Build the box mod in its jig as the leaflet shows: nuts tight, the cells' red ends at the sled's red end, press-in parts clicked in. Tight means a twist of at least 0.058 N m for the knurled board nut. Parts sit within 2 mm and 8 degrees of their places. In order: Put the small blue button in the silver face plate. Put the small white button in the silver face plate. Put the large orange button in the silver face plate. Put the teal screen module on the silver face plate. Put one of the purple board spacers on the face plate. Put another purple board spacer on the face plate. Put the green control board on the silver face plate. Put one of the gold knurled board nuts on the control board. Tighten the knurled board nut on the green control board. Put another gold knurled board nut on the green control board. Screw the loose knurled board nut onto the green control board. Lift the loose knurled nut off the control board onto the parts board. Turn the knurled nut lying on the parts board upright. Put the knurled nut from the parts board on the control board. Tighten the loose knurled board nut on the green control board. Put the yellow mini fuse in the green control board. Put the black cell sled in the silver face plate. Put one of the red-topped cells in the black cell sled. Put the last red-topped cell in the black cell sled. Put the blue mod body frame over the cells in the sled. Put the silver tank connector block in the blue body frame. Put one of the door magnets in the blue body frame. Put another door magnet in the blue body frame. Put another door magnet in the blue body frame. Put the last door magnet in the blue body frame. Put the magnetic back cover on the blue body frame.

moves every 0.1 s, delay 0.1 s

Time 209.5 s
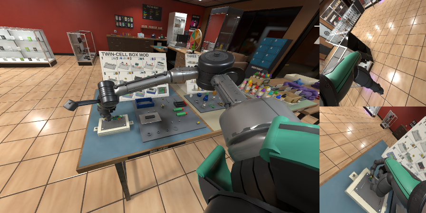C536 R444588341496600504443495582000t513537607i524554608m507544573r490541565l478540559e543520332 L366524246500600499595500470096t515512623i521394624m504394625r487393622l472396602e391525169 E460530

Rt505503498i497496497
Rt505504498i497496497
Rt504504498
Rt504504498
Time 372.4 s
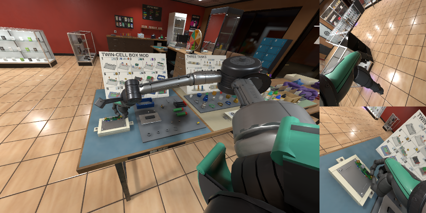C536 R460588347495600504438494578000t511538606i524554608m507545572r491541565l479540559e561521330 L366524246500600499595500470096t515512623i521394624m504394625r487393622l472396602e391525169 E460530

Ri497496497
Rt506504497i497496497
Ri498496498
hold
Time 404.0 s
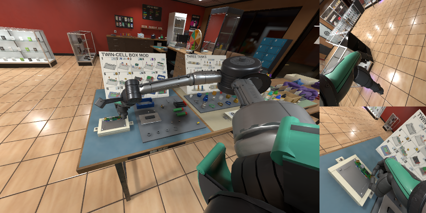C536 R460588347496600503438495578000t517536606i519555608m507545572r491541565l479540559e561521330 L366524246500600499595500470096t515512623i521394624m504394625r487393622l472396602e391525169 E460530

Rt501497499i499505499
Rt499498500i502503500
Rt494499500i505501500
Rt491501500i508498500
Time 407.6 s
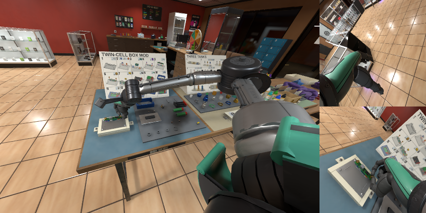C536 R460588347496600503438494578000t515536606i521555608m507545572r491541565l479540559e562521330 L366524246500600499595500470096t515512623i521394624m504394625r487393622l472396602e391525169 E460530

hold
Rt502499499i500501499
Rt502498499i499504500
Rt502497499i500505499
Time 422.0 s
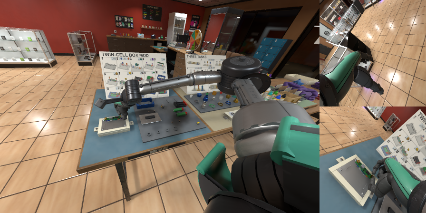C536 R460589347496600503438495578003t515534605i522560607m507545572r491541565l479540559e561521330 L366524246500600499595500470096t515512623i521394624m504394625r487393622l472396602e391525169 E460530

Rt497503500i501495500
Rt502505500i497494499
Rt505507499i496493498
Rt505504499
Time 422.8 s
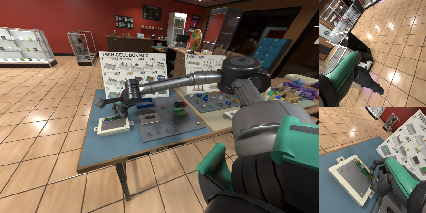C536 R460588347496600504438494578000t512537606i524554608m507545572r491541565l479540559e561521330 L365524246500600499595500470096t515512623i521394624m504394625r487393622l472396602e391525169 E460530

Rt505504497i496496497
Rt505504498
Ri498496498
Rt504504498
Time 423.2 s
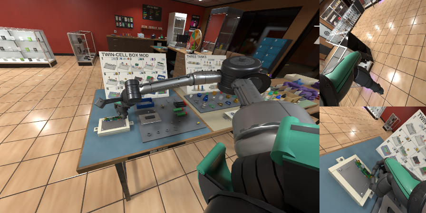C536 R460588347496600503438494578000t516536606i520555608m507545572r491541565l479540559e561521330 L365524246500600499595500470096t515512623i521394624m504394625r487393622l472396602e391525169 E460530

Rt502499500i499501500
Rt502498499i499504500
Rt501497500i499505500
Rt499498500i502503500
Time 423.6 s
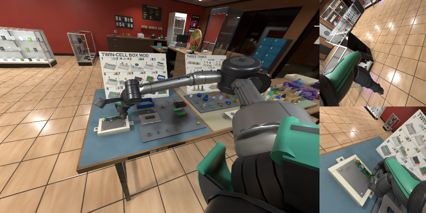C536 R460588347496600503438495578000t518535605i518557608m507545572r491541565l479540559e561521330 L365524246500600499595500470096t515512623i521394624m504394625r487393622l472396602e391525169 E460530

Rt494499500i505500500
Rt491501500i508498500
Rt491502500i507497500
Rt496503500i504496499
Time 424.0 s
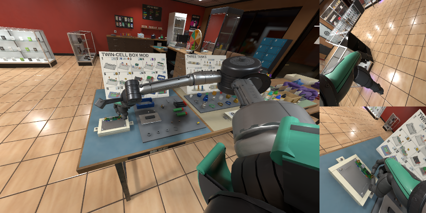C536 R460589347496600503438495578003t511534605i525559608m507545572r491541565l479540559e561521330 L366524246500600499595500470096t515512623i521394624m504394625r487393622l472396602e391525169 E460530

Rt501505499i499494498
Rt505506499i496492498
Rt505505499i495493498
Ri497496499
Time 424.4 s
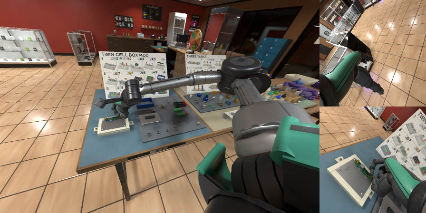C536 R460589347496600503438495578000t511539605i526553607m507545572r491541565l479540559e561521330 L365524246500600499595500470096t515512623i521394624m504394625r487393622l472396602e391525169 E460530

Rt504503499
Rt505503498i498496497
Ri497496497
Rt506502498i496497497
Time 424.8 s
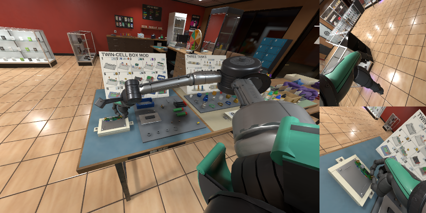C536 R460588347496600503438494578000t511538606i524554608m507545572r491541565l479540559e561521330 L366524246500600499595500470096t515512623i521394624m504394625r487393622l472396602e391525169 E460530

Rt506503498
Rt506503498i497496498
Rt505504498
Rt503499500i499500500
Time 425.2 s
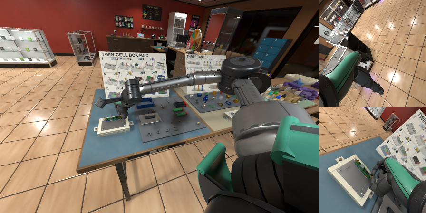C536 R460588347496600503438495578000t515536606i520556608m507545572r491541565l479540559e561521330 L366524246500600499595500470096t515512623i521394624m504394625r487393622l472396602e391525169 E460530

Ri500502500
Rt502497499i499505500
Rt500497499i500504499
Rt496498500i504502500
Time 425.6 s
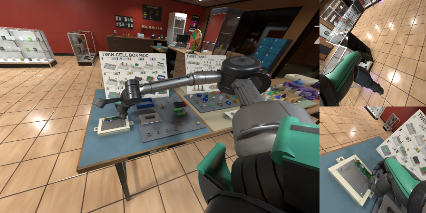C536 R460588347496600503438495578001t518535606i518558608m507545572r491541565l479540559e561521330 L365524246500600499595500470096t515512623i521394624m504394625r487393622l472396602e391525169 E460530

Rt492500500i507499500
Rt491502500i509496500
Ri505496500
Rt499504500i501495499
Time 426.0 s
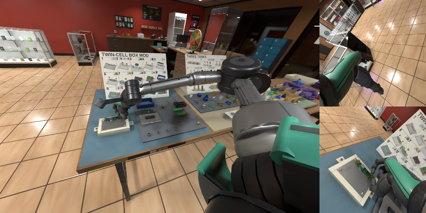C536 R460589347496600503438495578003t511534605i525559608m507545572r491541565l479540559e561521330 L366524246500600499595500470096t515512623i521394624m504394625r487393622l472396602e391525169 E460530

Rt503506499i496493498
Rt504507499i495492498
Rt504504499i496495498
Rt504503499i497496498
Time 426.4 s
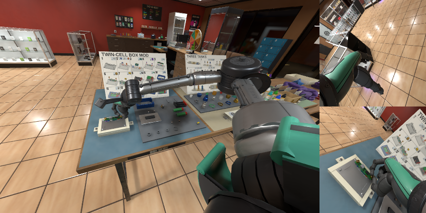C536 R460588347496600504438494578000t510539606i525554608m507545572r491541565l479540559e561521330 L365524246500600499595500470096t515512623i521394624m504394625r487393622l472396602e391525169 E460530

Rt505503499
Rt505503498i497496497
Rt506503498
Rt506503498i497496498
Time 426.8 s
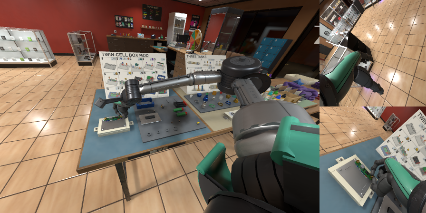C536 R460588347496600503438494578000t512538606i522555608m507545572r491541565l479540559e561521330 L366524246500600499595500470096t515512623i521394624m504394625r487393622l472396602e391525169 E460530

Rt506503498
Rt506504498i499496498
Rt505504497
Rt503503498i500497498
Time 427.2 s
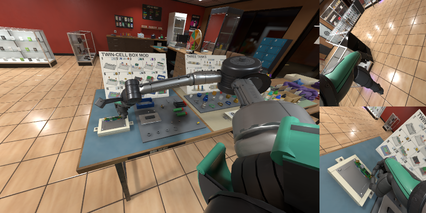C536 R460588347496600503438494578000t516536606i519555608m507545572r491541565l479540559e561521330 L366524246500600499595500470096t515512623i521394624m504394625r487393622l472396602e391525169 E460530

Rt502500499i499501499
Rt502497499i499504499
Ri500504500
hold
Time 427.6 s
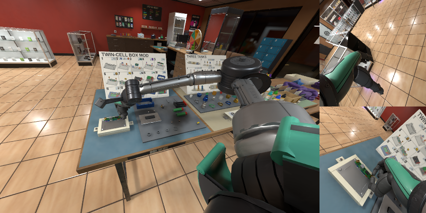C536 R460589347496600503438495578001t519535605i518558607m507545572r491541565l479540559e561521330 L365524246500600499595500470096t515512623i521394624m504394625r487393622l472396602e391525169 E460530

Rt499499500
hold
Rt501500500
Rt500500501m500500501
Rt499499501i499502500m499499502l500499501
Rr499499501
Rt499503501i500496500
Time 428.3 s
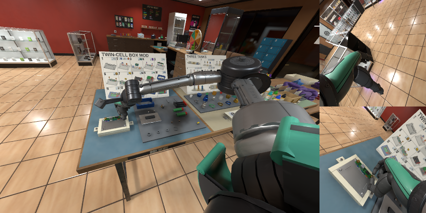C536 R460589347496600503438495578004t518533606i518561608m506544573r491541565l479540559e561521330 L366524246500600499595500470096t515512623i521394624m504394625r487393622l472396602e391525169 E460530

Rt500504501
Ri501495500
Rt500503500i501495500
Rt500499499i500498499
Rt500501498i500497498m500500498r500501498l500500498
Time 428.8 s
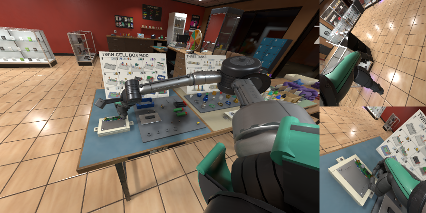C536 R460588347496600504438494578000t518536607i519556609m506543574r490540566l479539560e561521330 L366524246500600499595500470096t515512623i521394624m504394625r487393622l472396602e391525169 E460530

Rm500500497r500500497
Rt501503498i501496498m500500497l501500497
Rm500500497r500500497
Rm500500497r500500497l501501498
Rt500503499i500497499m500500497l500500498
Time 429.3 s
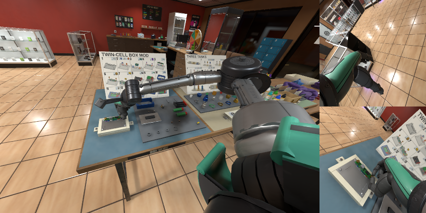C536 R460589347496600503438495578000t518536606i519556608m506544570r490540562l479539557e561521330 L366524246500600499595500470096t515512623i521394624m504394625r487393622l472396602e391525169 E460530

Rm500500497r500501497l500500498
Rm500500497l500500498
hold
hold
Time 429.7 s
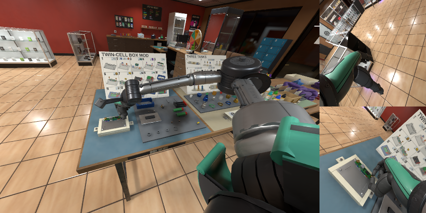C536 R460588347496600503438495578000t517536606i519556608m506544566r490541559l478540554e561521330 L366524246500600499595500470096t515512623i521394624m504394625r487393622l472396602e391525169 E460530

Rm500501499r500501499l500501499
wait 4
Ri500498499m500500501r500500501l500500501
Rt500499500i500503500m500500502r500500502
Rt500497500i501505500m500500503r500499503l500499502
Rt497498500i503504500m500500503l500499502
Rt493499500i506500500r500500502l501500502
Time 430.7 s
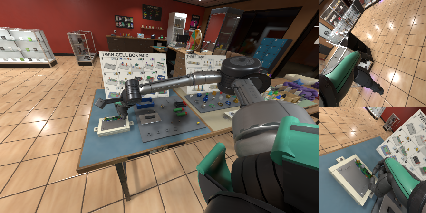C536 R460589347496600503438495578003t517534606i519559608m506544567r490541561l478540555e561521330 L366524246500600499595500470096t515512623i521394624m504394625r487393622l472396602e391525169 E460530

Rt491501500i508497500m500500502r500500502l501500502
Rt492502500i506496500m500500502
Rt497504500i502496500
Rt502506500i498494499r500500501l500500501
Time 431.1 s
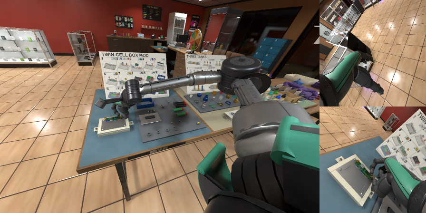C536 R460589347496600504438494578000t508535606i528557608m506544570r490541563l479540557e561521330 L366524246500600499595500470096t515512623i521394624m504394625r487393622l472396602e391525169 E460530

Rt505507499i495492498m500500501
Rt506504499r500500501
Ri497496498
Rr500500501
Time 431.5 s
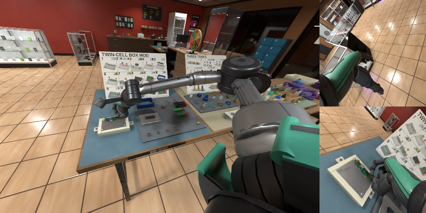C536 R460588347496600504438494578000t510540606i525553608m506544571r490541564l478540558e561521330 L365524246500600499595500470096t515512623i521394624m504394625r487393622l472396602e391525169 E460530

Rt505501499i498497498m500500501
Ri497497498l500500501
Rt506501498i496497497
Rt507502498
